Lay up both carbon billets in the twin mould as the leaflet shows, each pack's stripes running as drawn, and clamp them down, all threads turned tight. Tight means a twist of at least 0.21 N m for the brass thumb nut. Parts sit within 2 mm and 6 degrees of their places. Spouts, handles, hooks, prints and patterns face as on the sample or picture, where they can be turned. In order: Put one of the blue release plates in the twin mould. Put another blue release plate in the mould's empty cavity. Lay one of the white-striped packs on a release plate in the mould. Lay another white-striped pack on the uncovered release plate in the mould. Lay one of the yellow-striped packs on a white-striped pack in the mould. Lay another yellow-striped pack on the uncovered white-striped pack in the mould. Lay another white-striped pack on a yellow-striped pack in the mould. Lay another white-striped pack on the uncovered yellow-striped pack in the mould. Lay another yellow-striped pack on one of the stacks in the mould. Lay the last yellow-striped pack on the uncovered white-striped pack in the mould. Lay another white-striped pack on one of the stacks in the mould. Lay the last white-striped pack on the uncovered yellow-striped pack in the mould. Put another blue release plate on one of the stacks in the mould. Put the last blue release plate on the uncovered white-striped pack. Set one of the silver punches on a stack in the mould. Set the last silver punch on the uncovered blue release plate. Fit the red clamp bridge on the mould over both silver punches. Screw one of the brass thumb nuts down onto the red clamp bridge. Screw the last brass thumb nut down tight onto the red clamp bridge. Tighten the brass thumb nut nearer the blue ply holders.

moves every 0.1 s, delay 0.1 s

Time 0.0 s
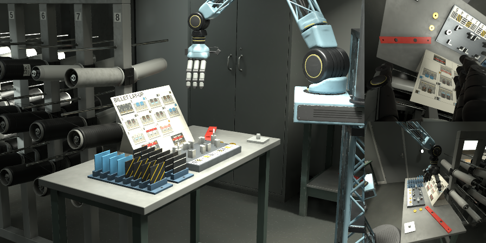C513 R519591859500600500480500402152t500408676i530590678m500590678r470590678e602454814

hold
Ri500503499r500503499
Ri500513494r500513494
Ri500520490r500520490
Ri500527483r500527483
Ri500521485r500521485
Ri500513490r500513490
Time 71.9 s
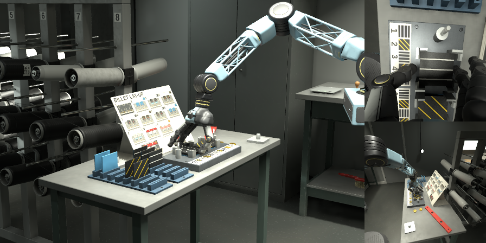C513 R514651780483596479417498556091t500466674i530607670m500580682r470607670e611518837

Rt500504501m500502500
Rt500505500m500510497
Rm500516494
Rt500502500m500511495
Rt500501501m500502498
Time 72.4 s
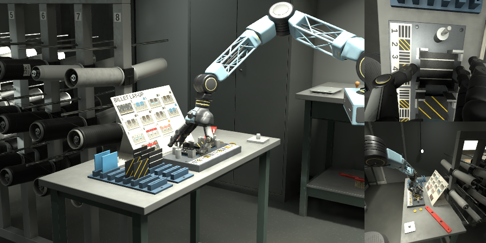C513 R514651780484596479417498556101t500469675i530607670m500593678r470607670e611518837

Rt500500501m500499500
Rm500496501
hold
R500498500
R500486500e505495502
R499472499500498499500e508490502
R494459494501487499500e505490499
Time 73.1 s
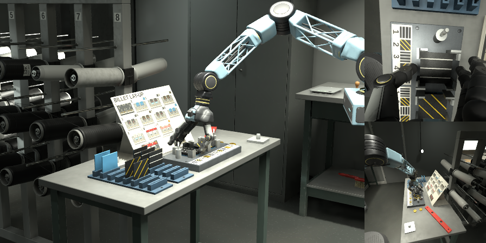C513 R514645780484596479417498555096t500469676i530607670m500589679r470607670e613516838

R487454488504475498500e495497494
R480462481507464497500e480507485
R476474476510457497500e466511473
R472486473514454498500e458509461
R471493470517455501500e459502454
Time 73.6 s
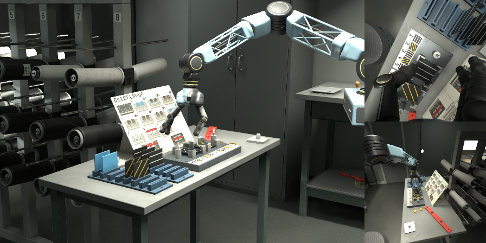C513 R504628770499599488400498494096t500469676i530607670m500589679r470607670e602518828

R471497468521457505500e463493449
R472498468525460509500e470486448
R473499469526465514500
R475503471525471518500
R477506475522478520500e487482458
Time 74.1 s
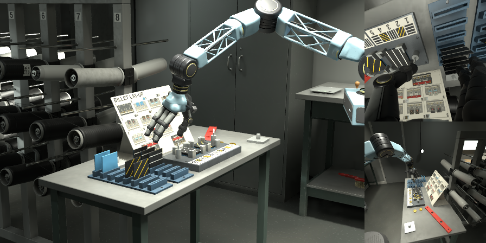C513 R489628756477594524427500432096t500469676i530607670m500589679r470607670e588511803

R481511478519483520500e487491463
R484520481517487519500e484502466
R486528484514490518500e482513470
R490537488509494514500e481524477
R495541493505497509500e483530485
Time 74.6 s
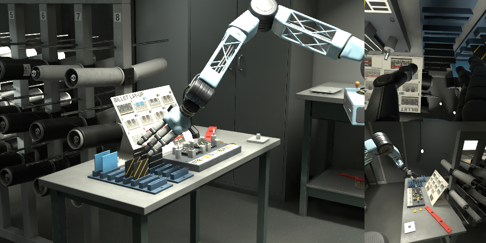C513 R480642746444573539443500418096t500469676i530607670m500589678r470607670e579514786

R498536497e487527491
R500527499501499502500e492520496
R500514500
R500505500
hold
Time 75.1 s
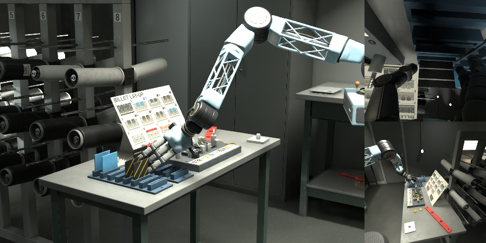C513 R480651746441571540444500417096t500469676i530607670m500589678r470607670e575523784

hold
Rt500504500m500501498
Rm500493502
Rm500484505
Rm500484504
Rm500484504
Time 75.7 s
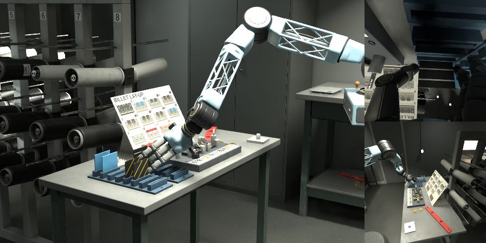C513 R480651746441571540444500417081t500472676i530607670m500576682r470607670e575523784

Rt500502500m500484503
Rt500505499m500484503
Rt500507498
Rt500509497m500485502
Rt500511496
Rt500512496
hold
R501497500
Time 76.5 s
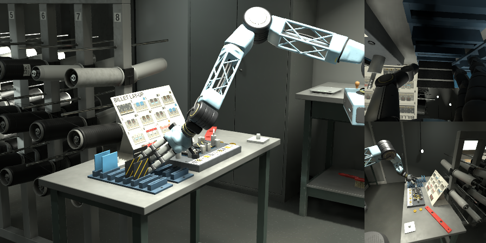C513 R480651746441571540444500417079t500473676i530607670m500575682r470607670e575523784

R501485500
R500471500500501499500
R502458503498509498500e509475500
R504455506496519496500e508479498
R505461510493530493500e502490494
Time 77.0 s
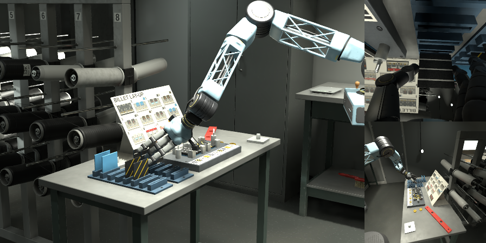C513 R481638747446572543437499422079t500474675i530607670m500576682r470607670e579513784

R508472513491538492500e497502493
R509481516488544493500e494511496
R511487518486547494500e494517502
R512491520485548496500e497518510
R513494522485548499500e500516518
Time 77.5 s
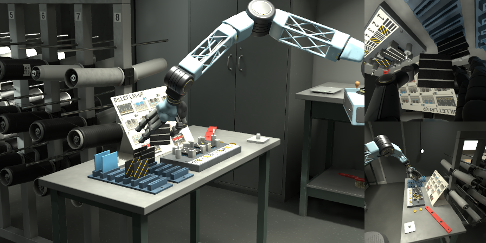C513 R486626755492587549401499485079t500474675i530607670m500576682r470607670e577518785

R514497524485548502500e506511528
R515498526485548505500e512505537
R517499528486548507500e520498544
R519499529488548509500e527492549
R521499529490547511500e533484550
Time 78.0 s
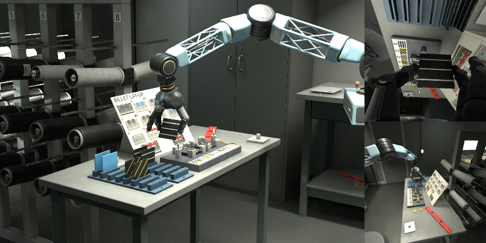C513 R495625767515597519425499566079t500474675i530607670m500576682r470607670e585519804

R522499530492546512500e539478548
R523499530494544513500e542472542
R523499531496542513500e543468534
R524499531498540513500e541463523
R526499532500538513500e538461513
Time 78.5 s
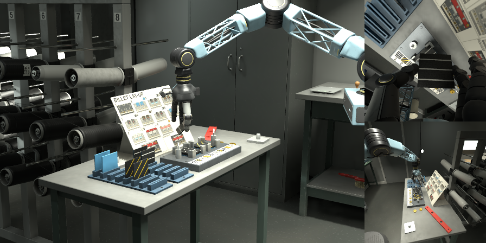C513 R506625783499600501496499600079t500474675i530607670m500576682r470607670e605503823

R528501535502536512500e534460504
R530505539503534510500e528463496
R527511535503528508500e519472493
R519517524503517505500e507487494
R510517513502508502500
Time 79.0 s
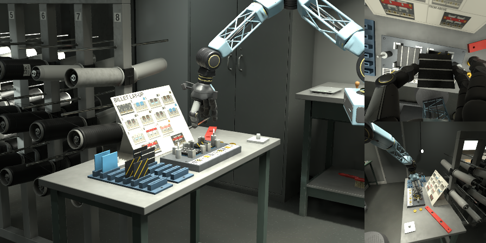C513 R520628801483598510553501585079t500474675i530607670m500576682r470607670e618488822

R503510505
hold
hold
hold
R499510500
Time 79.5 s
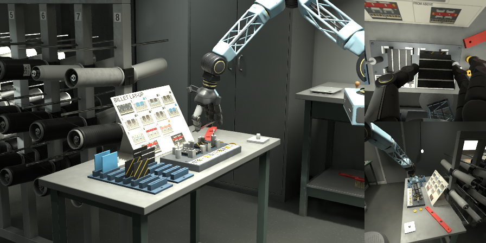C513 R521631803483598511556500583079t500474675i530607670m500576682r470607670e617488822

R498520501
R498526501e488516503
R499524501
R500521500
R500518500
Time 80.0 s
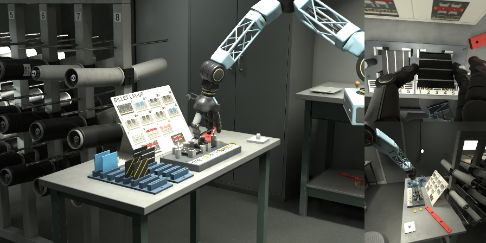C513 R520642803483598511556500583079t500474675i530607670m500576682r470607670e612495823

R501516499
R503514499
R502512498e495508501
R501510498
R501506500
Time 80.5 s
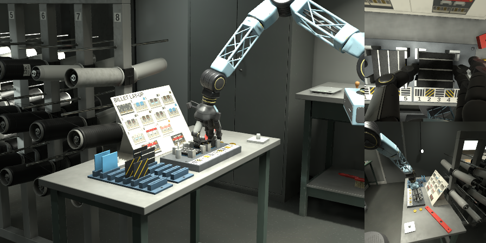C513 R521650803483598511556500583079t500474675i530607670m500576682r470607670e609499822

hold
hold
hold
Rt500492500m500503500
Rt500487500m500504500
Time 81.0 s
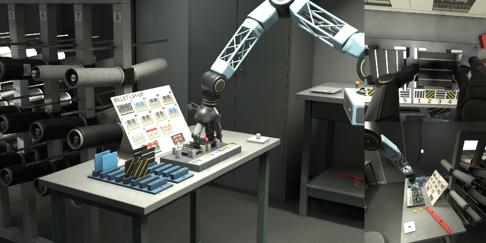C513 R521651803483598512556500583081t500473675i530607670m500576682r470607670e609499822

Rt500485499m500505499
Rt500493500
R500500500t500502500m500501498
Rt500506501m500502498
Rm500502498
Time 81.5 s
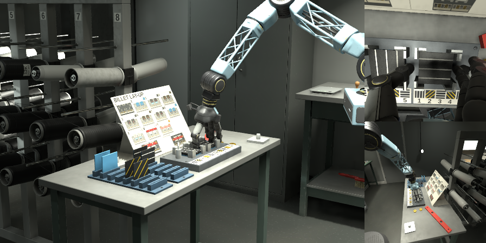C513 R521651803483598511556500583094t500463675i530607670m500580680r470607670e609499822

Rm500500498
hold
Rt500501500
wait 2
R500487500500500499500
R499472499500499499500
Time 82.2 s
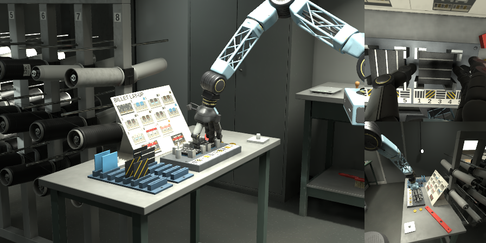C513 R521651803483598511556500583091t500467676i530607670m500580678r470607670e609498822

R496458493499493498500e517484505
R492454485497486496500e517491510
R486463478496478493500e507506512
R481475471496471491500e493520510
R478487466497466489500e479531504
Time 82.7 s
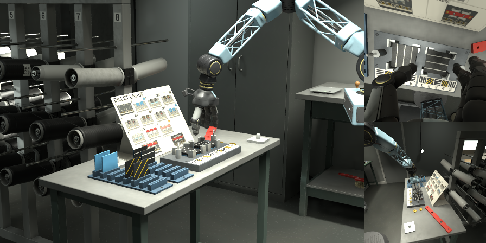C513 R517631796488599505534499594091t500467676i530607670m500581678r470607670e614496826

R475494462498463488500e468536494
R474499459500461487500e459538482
R473500456502459487500e454536470
R473499455503458487500e454532460
R475499457505459488500e456527452
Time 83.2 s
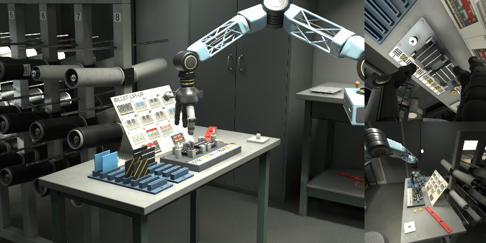C513 R504628775509600504465500594091t500467676i530607670m500581678r470607670e593514815

R476499458507461490500e460521447
R477500458509462491500e465518444
R476500458511460493500e469514441
R475500456512458494500e475510440
R475499454513457496500e480506441
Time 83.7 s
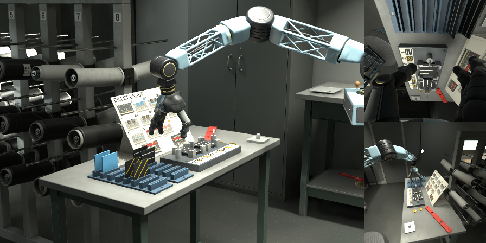C513 R492628753515595528411501546091t500467676i530607670m500581678r470607670e575524786

R475499453514456498500e486502446
R476500453515455501500e491496453
R476500454515454503500e496491461
R476502455514454505500e499489470
R476505456513455507500e502488479
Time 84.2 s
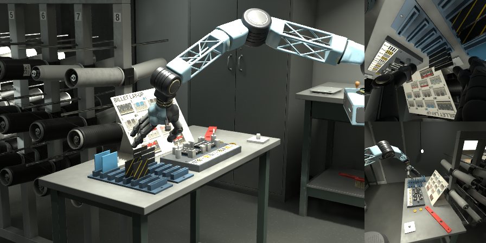C513 R478628729483584552406501467090t500467676i530607670m500581678r470607670e571523762

R478516460511458509500e500494485
R482530466508463509500e497505491
R487540477505474507500e495515496
R494544489502486504500e494522498
R498538497500494502500
